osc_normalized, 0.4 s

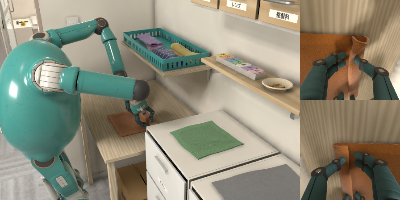R 471 -56 33, 38 3 -92, -92 1 -38, 20, tips 0 -19 146, 12 18 147, -12 18 147. L 474 97 31, 37 -4 -93, 93 1 37, 19, tips 0 18 145, 12 -17 147, -12 -17 146. Base. Camera -68 -1414 868, 34 83 -43, 92 -39 -3

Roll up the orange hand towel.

[-0.042, 0.000, -0.001, -0.001, 0.103, 0.000, 0.57, 0.000, -0.022, 0.000, 0.000, 0.027, 0.001, 0.000, 0.026, 0.000, -0.058, 0.005, -0.001, 0.004, 0.062, -0.001, 0.63, 0.000, 0.012, 0.001, 0.000, -0.011, 0.000, 0.000, 0.000, 0.000, 0.000, 0.000, 0.000]
